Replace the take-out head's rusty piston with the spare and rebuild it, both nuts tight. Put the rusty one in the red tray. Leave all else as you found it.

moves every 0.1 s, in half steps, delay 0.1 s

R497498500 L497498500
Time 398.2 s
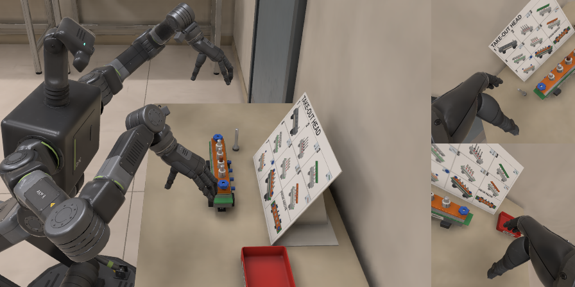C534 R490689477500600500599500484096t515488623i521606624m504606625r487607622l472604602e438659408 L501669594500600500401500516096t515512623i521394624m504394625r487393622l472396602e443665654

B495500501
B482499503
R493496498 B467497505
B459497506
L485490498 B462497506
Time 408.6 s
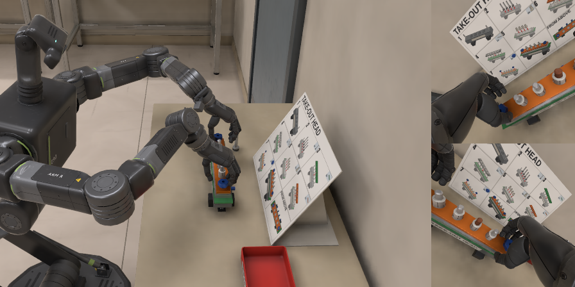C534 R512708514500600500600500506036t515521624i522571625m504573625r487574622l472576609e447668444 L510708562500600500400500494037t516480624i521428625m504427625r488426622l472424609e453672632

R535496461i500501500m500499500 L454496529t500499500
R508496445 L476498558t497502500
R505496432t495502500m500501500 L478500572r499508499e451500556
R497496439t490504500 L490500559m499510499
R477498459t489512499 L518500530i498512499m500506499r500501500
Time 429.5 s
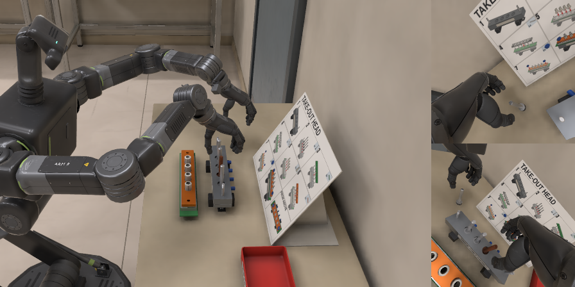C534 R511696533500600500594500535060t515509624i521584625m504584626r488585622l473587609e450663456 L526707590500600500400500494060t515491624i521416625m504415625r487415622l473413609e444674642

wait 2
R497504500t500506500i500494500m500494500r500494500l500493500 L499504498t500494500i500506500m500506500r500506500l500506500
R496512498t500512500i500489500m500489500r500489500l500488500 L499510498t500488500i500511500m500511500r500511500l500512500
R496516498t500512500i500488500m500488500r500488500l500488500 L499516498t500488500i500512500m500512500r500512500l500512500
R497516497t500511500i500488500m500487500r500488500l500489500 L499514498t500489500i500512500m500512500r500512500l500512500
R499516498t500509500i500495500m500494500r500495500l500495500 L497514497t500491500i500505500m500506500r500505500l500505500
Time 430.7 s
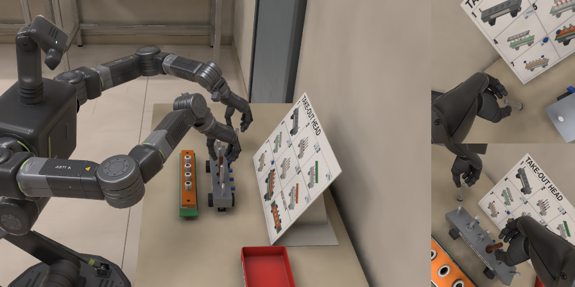C534 R511704533500600500594500535021t515529624i521565625m504565625r488566622l473569609e450667455 L526714590500600500400500494022t515472624i521435625m504434625r487434622l472431609e444677642

R497508500i500501500m500501500
hold
Ri500501500 L496498498
hold
hold
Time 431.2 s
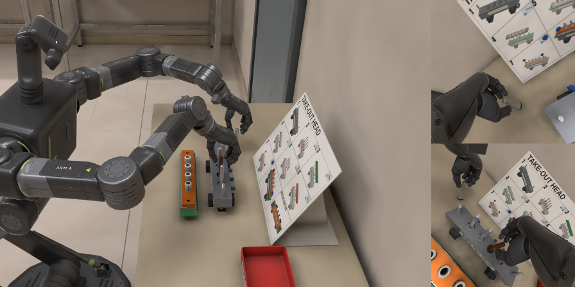C534 R511705533500600500594500535023t515528624i521566625m504566625r488566622l473569609e450668455 L526716590500600500400500494023t515472625i521434626m504434626r487434622l472432609e443677643

hold
hold
R497496497
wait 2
Rt500504500i500495500m500496500r500494500l500495500 Lt500495500i500506500m500506500r500506500l500505500
hold
Rt500504500i500495500m500496500r500494500l500495500 Lt500495500i500506500m500506500r500506500l500505500
Rt500504500i500495500m500495500r500494500l500495500 Lt500495500i500506500m500506500r500506500l500505500
Rt500504500i500495500r500494500l500495500 Lt500495500i500506500m500506500r500506500l500505500
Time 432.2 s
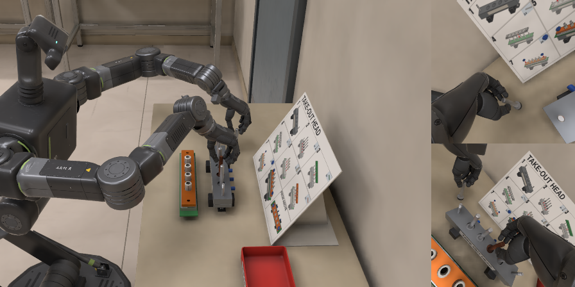C534 R511705533500600500594500535014t515532624i521561625m504562625r488560622l472563609e450668454 L526716590500600500400500494011t515467625i521441626m504440626r487440622l472437609e443677643

Rt500504500i500495500m500495500r500494500l500495500 Lt500495500i500506500m500506500r500506500l500505500
Rt500504500i500494500m500495500r500494500l500495500 Lt500500499i500501499m500506499r500506500l500505500
Rt500499500i500499500m500495500l500495500 Lt500495498i500504498m500501499r500505500l500507500
Rm500495500l500495500 L499498498t501490497i499506498
Rt500503499i500496499m501500500r500497499l500495500 Lt501490497i499505498
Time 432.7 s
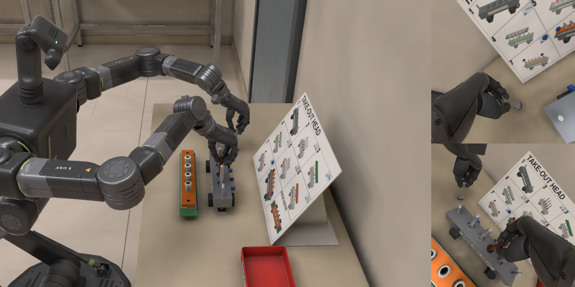C534 R511705533500600500594500535006t515534625i521556626m504555625r488552622l472556609e450668455 L526716590500600500400500494005t515466625i521444626m504447625r487449622l472445609e443677643

Rt500509498i500494499 Lt501492498r500501500
Rt501511497i499494498m500501499 Lt501493498i500506498m500502499
R496490498t501509498i499494498m500498499r500499500 L499492498
R496478498 L499482498
R497468497t501507498 L497462497
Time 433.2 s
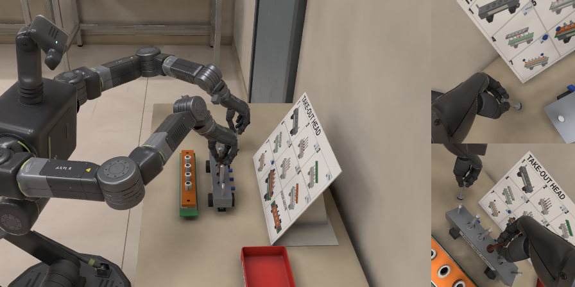C534 R511704533500600500594500535004t515536624i521555626m504555625r488549621l472551609e450667455 L526715590500600500400500494004t515464624i521444626m504446625r487451622l472448609e444677642

R497464497 L496438498e505474493
R496446498 L496416498e508466491
R496416498t501509497i499493497 L499402498t501492498i499507498e511462488
R499400493t502510497i499492497m500497498 L497402497t502491497e514464483
R504396480500502500500 L497400497t502490497i499508497
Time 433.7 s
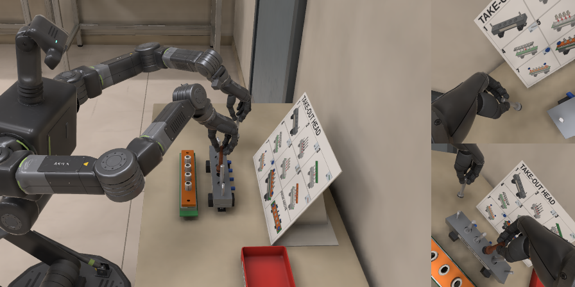C534 R511690532500600500594500535004t515536624i521555626m504555625r488548621l472551609e449659457 L526698590500600500400500494003t515463624i521444626m504446625r487451622l472448609e445669640

R512418455500508500500 L491404484502502499500
R521458421500514500500 L484416463502504496500t502491497
R530488397500518500500 L477438437503508492500
R535502388502520499500 L472462419504512486500
R534504390500522500500 L467484407502514485500e514488480
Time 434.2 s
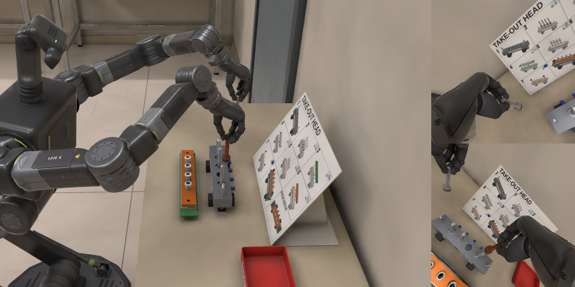C534 R516678516500600500597500525003t515536624i521555626m504554625r488548621l472551609e446655448 L523679581504600501400504498003t515463624i521444626m504446625r487451622l472448609e449662635

R533504395500520500500 L463494405502514485500
R531502396499520498500 L463496405504514486500
R533504392499520498500 L464496404504514486500
R532504390500520500500 L466496403502514487500
R532504390500520500500 L464498404501514486500e524490458
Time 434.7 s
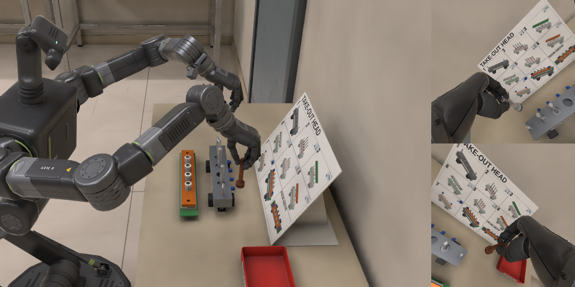C534 R525680490500600500600500508003t515536624i521555626m504554625r488548621l472551609e443657438 L515678558517598503402517511003t515463624i521444626m504446625r487451622l472448609e454660627

R533502395500520500500 L464498407501514486500
R534502393499522498500 L464498407502514485500
R533508395499522498500 L467514417502514487500
R530516394499522498500 L476538436502510490500
R526534408500518500500 L486560462500506494500
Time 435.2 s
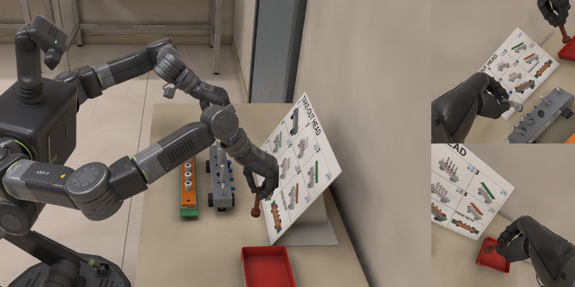C534 R534682463500600500599500490003t515536624i521555626m504554625r488548621l472551609e441658434 L508680535529596502407528522003t515463624i521444626m504446625r487451622l472448609e460660616

R522558428500514500500 L493572485500502497500e507530496
R515578453 L496570498
R506590476499504498500 L497558503
R499574493 L497538500
R497538500 L497516500
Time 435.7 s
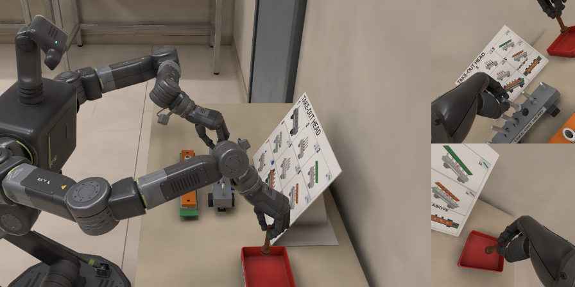C534 R539699449500600500598500481003t515536624i521555626m504554625r488548621l472551609e440667430 L507696532530595502407529524003t515463624i521444626m504446625r487451622l472448609e461667616

R497506503
hold
hold
hold
hold
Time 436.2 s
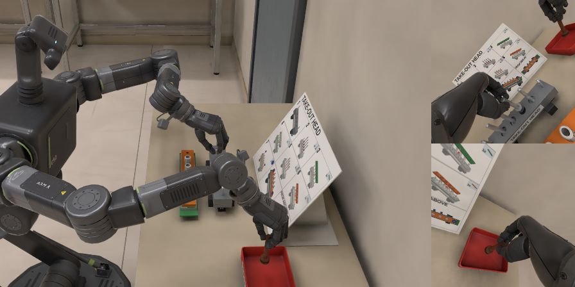C534 R538702449500600500598500481003t515536624i521555626m504554625r488548621l472551609e440668429 L507697532530595502407529524003t515463624i521444626m504446625r487451622l472448609e461667616

L500498503
R498496504
hold
hold
hold
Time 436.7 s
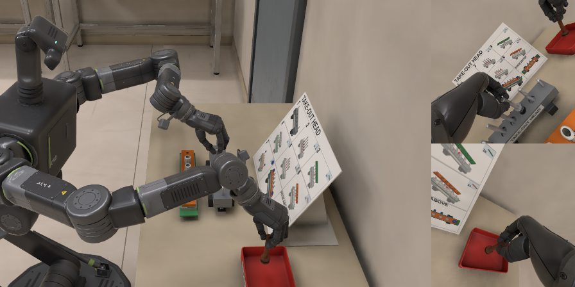C534 R539702449500600500598500481003t515536624i521555626m504554625r488548621l472551609e440668430 L507698532530595502407529524003t515463624i521444626m504446625r487451622l472448609e461668616

R497504500 L494504502500500494500
R496510501 L490512504499500487500
R496516501502500499500 L489514502
R496514501 L492508499
R497514500 L492502499t503491498i499509497
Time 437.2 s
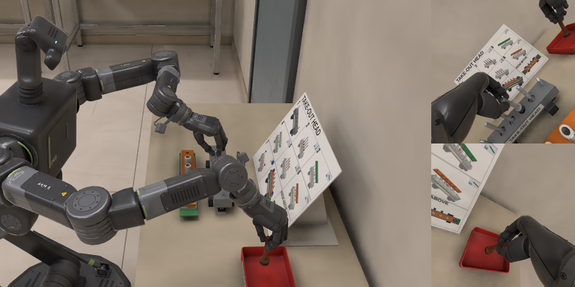C534 R539705449501600500598499481003t515536624i521555626m504554625r488548621l472551609e440670429 L506700532535593502409534524003t515463624i521444626m504446625r487451622l472448609e461670617

R496514498m500498500 L489500499
R497514500 L487498501
R497514500499500498500 L490498501501500502500
R497514503500500497500 L504496502501500513500
R496516501 L520494501498500525500
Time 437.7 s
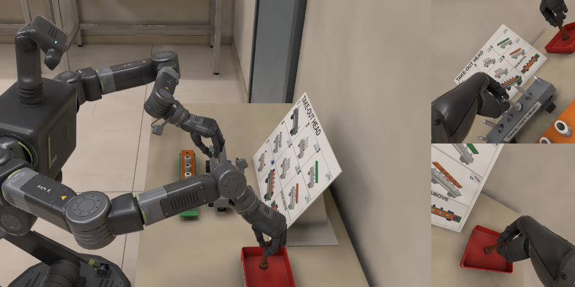C534 R538709449501600500598499481003t515536624i521555626m504554626r488548621l472551609e439672427 L504701532534594502409533524003t515463625i521444626m504446625r487451622l472448609e461670617

R497516500 L531496502496500532500
R497514500 L531500502498500531500e504490489
R497508500 L518500503499500520500
R496500501 L506496500499500508500
L497496500
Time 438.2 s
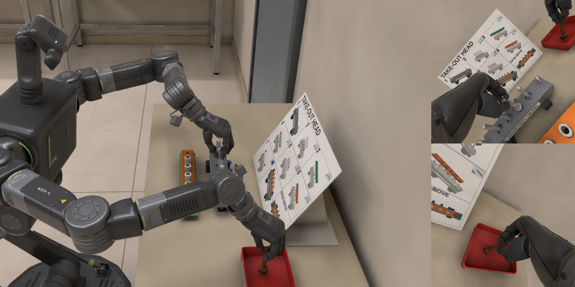C534 R538713449502600501598498481003t515536624i521555626m504554626r488548621l472551609e439674427 L510701532513599501404512523003t515463625i521444626m504446625r487451622l472448609e462668615

hold
hold
R498500501 L498506501
R498504501 L500514500m501500500
R498508501 L501518502
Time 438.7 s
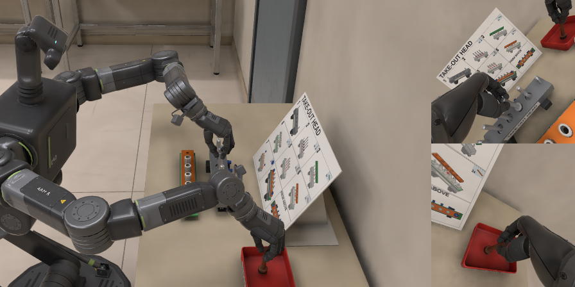C534 R538714449502600501598498481003t515536624i521555626m504554626r488548621l472551609e439674427 L510702532512599501404512524003t515463625i521444626m504446625r487451622l472448609e462669615

R498506501 L503516500
L500508500
L497502500
R497500500
hold
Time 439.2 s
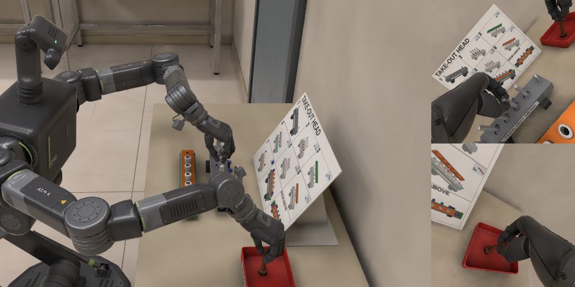C534 R538715449502600501598498481003t515536624i521555626m504554625r488548621l472551609e439674427 L510705532512599500404512524003t515463625i521444626m504445625r487451622l472448609e462670615

hold
hold
R497502500t501507498i500494498m500498499 L498500501t502493498i499507498
Rt500502499i500498499m500499499 Lt501498499i500502499
Rt500499500i500501500m500501500r500501500l500501500 Lt500501500i500499500m500499500r500499500l500499500
R497500500t500499500i500502500m500502500r500502500l500502500 Lt500501500i500499500m500498500r500498500l500498500
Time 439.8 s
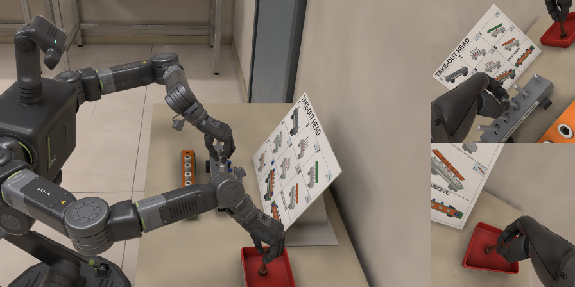C534 R538715449502600501598498481005t515535624i521556626m504554625r488548621l472551609e439674427 L510705532512599500404512524005t515464624i521443626m504445625r487450622l472448609e462670615

R497498500t500498500i500502500m500503500r500503500l500503500 L500498500t500502500i500498500m500498500r500497500l500497500
R498494501t500498500i500502500m500503500r500503500l500503500 L497494500t500503500i500498500m500497500r500497500l500497500
R498492501t500495500i499507500m500507500r500507500l500506500 Lt500506500i500494499m500494500r500493500l500493500
R498488501t500490500i500511499m500511500r500515500l500516500 L497488503t500510500i500490499m500489500r500485500l500484500
R497466500t500486500i500515499m500515500r500519500l500521500 L492470512500498500500t500513500i500486499m500486500r500481500l500484500
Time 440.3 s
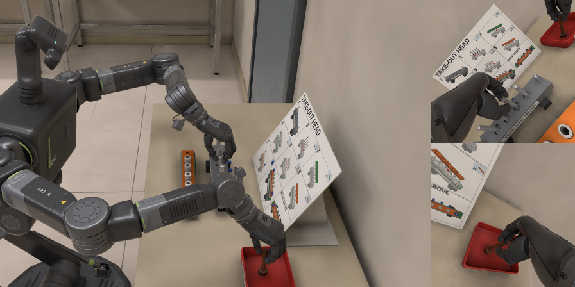C534 R538715449502600501598498481019t515529624i521563626m504563625r488558621l472560609e439674427 L510704532512599501404512524019t515471625i521436625m504437625r487441622l472439609e462670615

R494444505t500483500i500516500m500517500r500520500l500519500 L483450526498496501500t500516500i500484500m500484500r500481500l500482500
R476434524499496498500t500483500i500517500m500517500r500520500l499519500 L467456545497492503500t500517500i500484500m500483500r500481500l500481500
R451444548499494498500i500512500m500513500r500515500l501514500 L457474564498486504500i500488500m500487500r500486500l501485500
R433464566500490500500r500509500 L454490572500484506500e471492552
R424486577500488500500 L453494570500484506500
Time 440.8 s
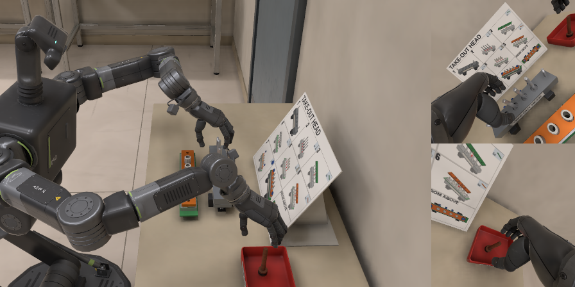C534 R530702457503600500599497485062t515508625i521585625m504585625r488585621l472589609e436669423 L503697544510599500402510515061t515491625i521415625m504415625r487415622l472412609e457667624

R419498581500488500500 L453498570500486506500l500499500
R416500581501488502500 L451498572500486506500
R418498579500488503500 L454498572500486506500
R418498582500488503500 L452498573500484506500
R418500582500488500500 L453502570500484506500
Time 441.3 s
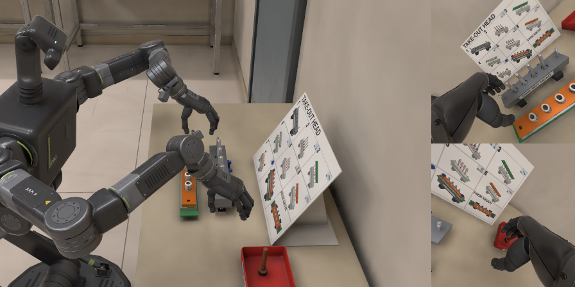C534 R510702477503600500600497495063t515507624i521585625m504586625r488586621l473589609e432668419 L491697562506600500400506502062t515492625i521415625m504414625r487414622l472411609e447667638

R418500582501488502500 L454508566500486506500
R418500582501488502500 L464530553500488506500
R421502580500488503500 L475550535e465516530
R432526568498490501500 L486568517500496503500
R446554550 L494572505
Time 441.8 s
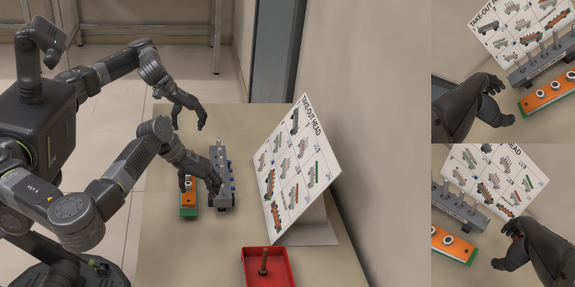C534 R491704496503600500600497505063t515507624i521585625m504586625r488586621l473589609e435667422 L483706574503600500400503494062t515492625i521415625m504414625r487414622l472411609e437671648

R468582528501496502500 L499578498501500502500
R488588508 L499570498
R497562500 L499544498
L496516498
hold
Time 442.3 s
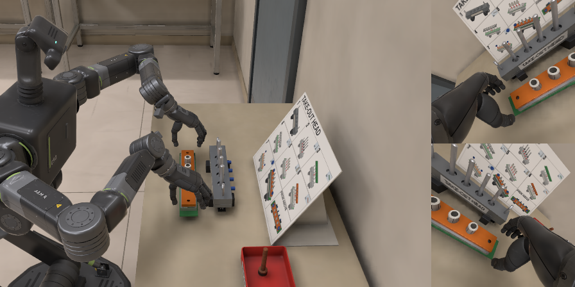C534 R488720500502600500600498506063t515507624i521585625m504586625r488586621l473589609e436675423 L483720574502600500400502494062t515492625i521415625m504414625r487414622l472411609e436677649

hold
hold
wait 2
R499498496 L499496496
hold
hold
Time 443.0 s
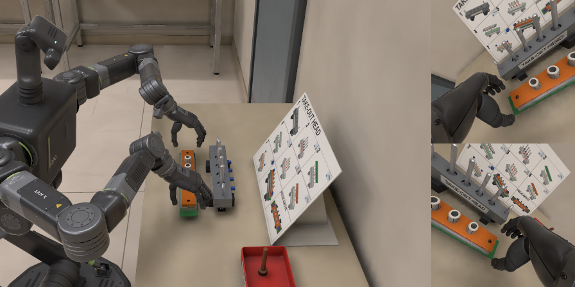C534 R488720500502600500600498506063t515507624i521585625m504586625r488586621l473589609e436675423 L483720573502600500400502494062t515492625i521415625m504414625r487414622l472411609e437677648

hold
R499530498 L499530498
R497558497 L499558498
R497560497 L497560500
R499538498 L498538501
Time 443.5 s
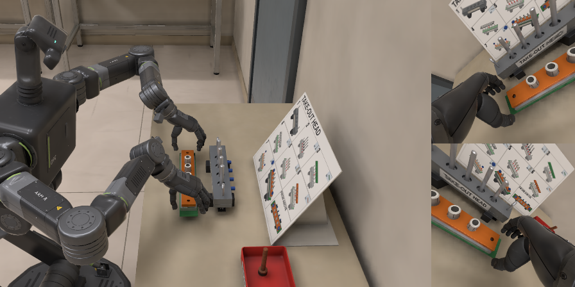C534 R488728500502600500600498506063t515507624i521585625m504586625r488586621l473589609e435680422 L483727573502600500400502494062t515492625i521415625m504414625r487414622l472411609e436681648

R497518500 L497518500
R497506500
hold
hold
Rt500506500i500495500m500494500r500494500l500497500 Lt500495500i500505500m500506500r500505500l500504500
Rm500489500r500490500l500491500 Lt500490500m500510500r500510500l500509500
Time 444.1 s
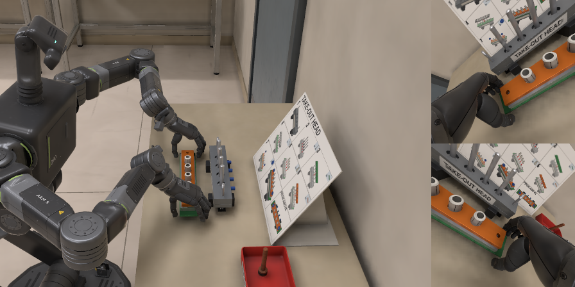C534 R488731500502600500600498506063t515508624i521585625m504586625r488586621l473588609e435682422 L483731573502600500400502494062t515492625i521415625m504415625r487414622l472411609e436682649

Ri500495500m500495500r500495500l500490500 Li500505500m500505500r500505500l500509499
Rt500504500i500495500m500495500r500495500l499498499 Lt500501500i500505500m500502500r500505499l500503499
Rt500499500i500495500m500501500l500498500 Li500505500m500500499l500502500
Rt500503500i500498500m500498500r500496500l500497500 Lt500497499i500501500m500502499r500504500l500503500
Rt501511499i500496500m501497499 Lt501487498i499503499m500503499
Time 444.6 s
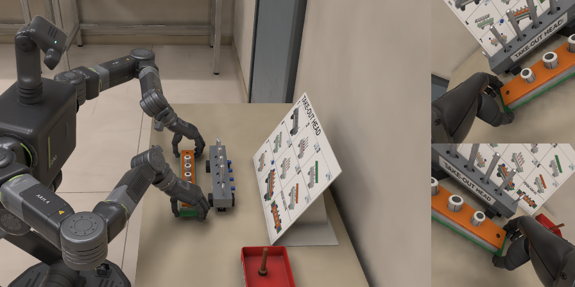C534 R488731500502600500600498506052t515512625i521579625m504579626r488576622l473579609e435681422 L483731573502600500400502494052t515489625i521422625m504420625r487424621l473421609e436682649

Rt501519497i500493499m501495499 Lt501480497i499506499m500505499
Rt501519497i500492499 Lt501481497i500508499m500506499
Rt501519497i499489499m500492499r500498500l500498500 Lt501481497i500510499m500508499r500502500l500501500
Ri499488498r500497500l500497500 Li500511499
Rm500491498 Ll500501500
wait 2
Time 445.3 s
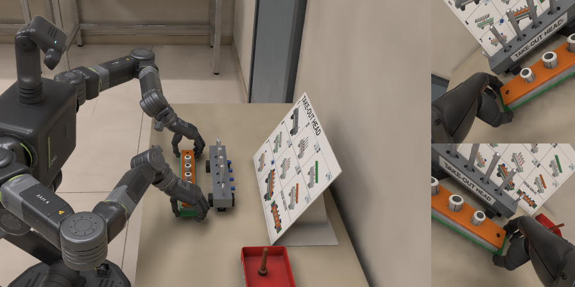C534 R488731500502600500600498506049t515515624i521578625m504578625r488572622l473573609e435682422 L483731573502600500400502494049t515485624i521421625m504421625r487428622l472425609e436682649

R497494500 L499494498
R497490500 L499490498
R497482500 L499482498e501486502
R499478498 L499478498
R499480498 L496480498
R497486500 L496486498
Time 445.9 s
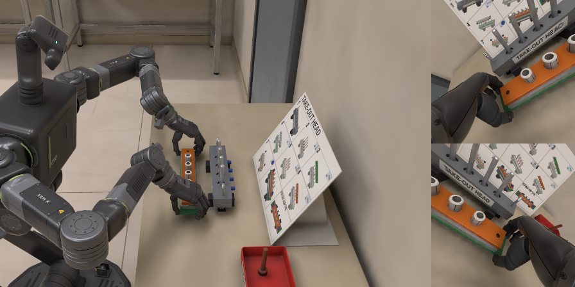C534 R488729500502600500600498506049t515515624i521578625m504578625r488572622l473573609e435680422 L483729573502600500400502494049t515485624i521421625m504421625r487428622l472425609e436680649

hold
hold
R499496498
R499488498 L499488498
R497476497 L497476497
R497460497 L499460498
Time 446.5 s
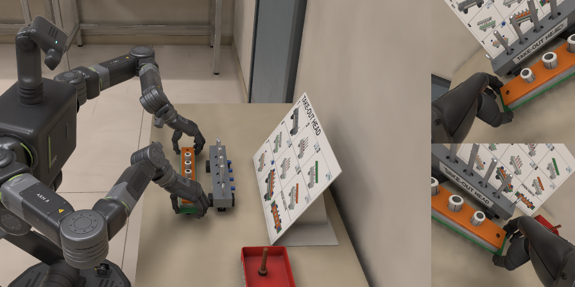C534 R488728500502600500600498506049t515515624i521578625m504578625r488572622l473573609e436679422 L483727574502600500400502494049t515485624i521421625m504421625r487428622l472425609e436679649

R496452498 L497450497
R497444500 L497444500
R497436500 L497436500
R500428500 L500428500
R504420499 L503418497
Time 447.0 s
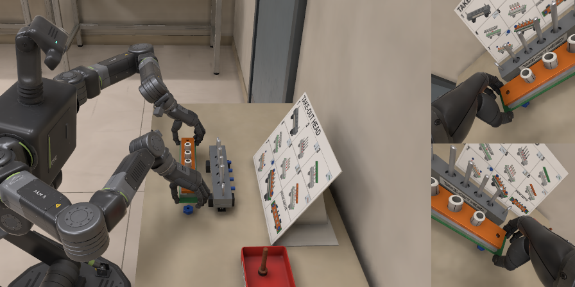C534 R488715500502600500600498506049t515515624i521578625m504578625r488572622l473573609e436672423 L483715574502600500400502494049t515485624i521421625m504421625r487428622l472425609e437674648

R516416500 L514416498
R531418499 L531418499e514468488
R549434502 L552432502e517470483
R566452503 L569452503
R575474504 L576474502
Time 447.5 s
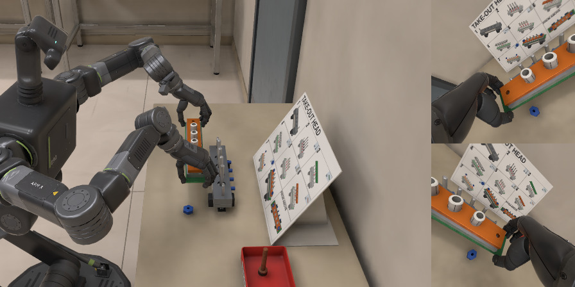C534 R496698500502600500600498506049t515515624i521578625m504578625r488572622l473573609e438664428 L491697574502600500400502494049t515485624i521421625m504421625r487428622l472425609e440668645

R579486503 L579488503
R568496502 L566496503
R544506502 L544506502
R521512500 L521512500
R506514498t500519497i500489499m500493499 L506512498
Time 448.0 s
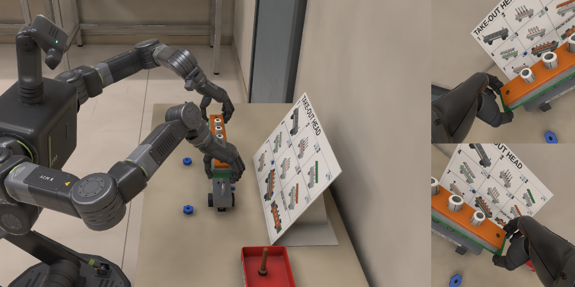C534 R512697501501600500600499506049t515515624i521578625m504578625r488572622l473573609e442665435 L508697575501600500400501494049t515485624i521421625m504421625r487428622l472425609e445669641

R499510498 L499506498
L496502498
hold
hold
hold
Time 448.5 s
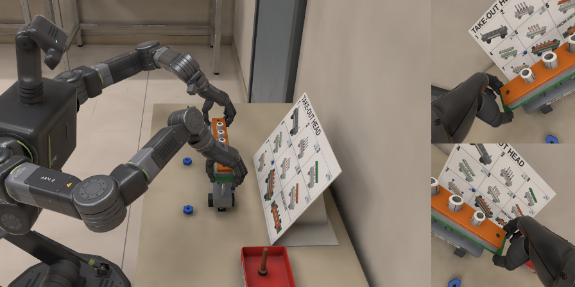C534 R513699501502600500600498506049t515515624i521579626m503578626r488572622l473573609e443666435 L508699575502600500400502494049t515485624i521421625m504421625r487428622l472425609e445670641

hold
hold
R496494498
L496492498
hold
R496494498
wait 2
R497498497 L497498497
R497502497 L497504497
R497508497 L497508497
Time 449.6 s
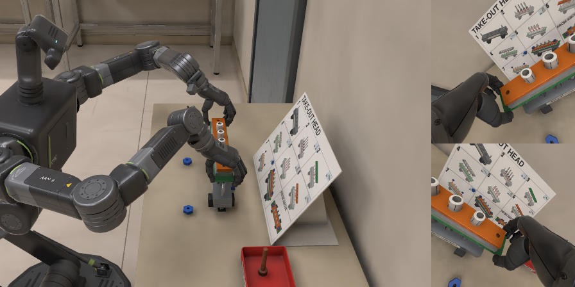C534 R512700501502600500600498506049t515515624i521579626m503578626r488572622l473573609e442666434 L508700575502600500400502494049t515485624i521421625m504421625r487428622l472425609e445670641

R499510498 L497508497
R497512500 L497510497
R496512498 L496514498
R496514498 L496516498
R496516498 L497516500
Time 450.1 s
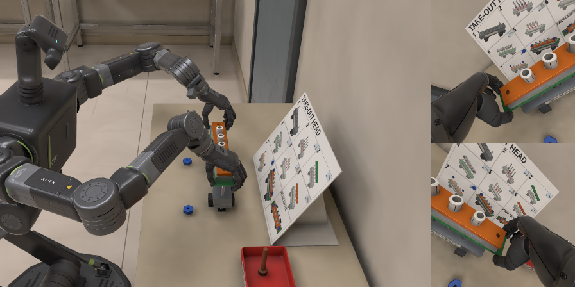C534 R513704501502600500600498506049t515515624i521579626m503578626r488572622l473573609e442668434 L508704575502600500400502494049t515485624i521421625m504421625r487428622l472425609e444672641

R497518500 L499514498e500500500
R499516498 L499514498
R497514497 L497514497
R496514498 L496514498
R496516498 L496514498m500508498
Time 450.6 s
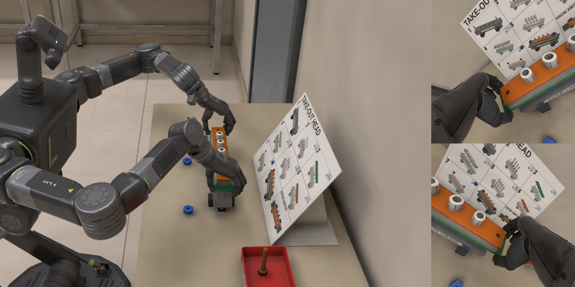C534 R513709501502600500600498506049t515515624i521579626m503578626r488572622l473573609e442671433 L508709575502600500400502494049t515485624i521421625m504421625r487428622l472425609e444673642

R497518500 L496516498
R499518498 L497520497
R496520498 L499520498
R496522498 L499522498
R496522498 L496520498
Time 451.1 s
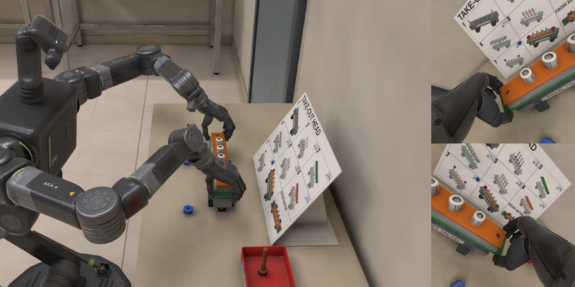C534 R512715501502600500600498506049t515515624i521579626m503578626r488572622l473573609e442674433 L508715575502600500400502494049t515485624i521421625m504421625r487428622l472425609e444676642

R499518498 L496516498
R499512498 L496512498
Rt500519497m501492498
R496498498
L499496498
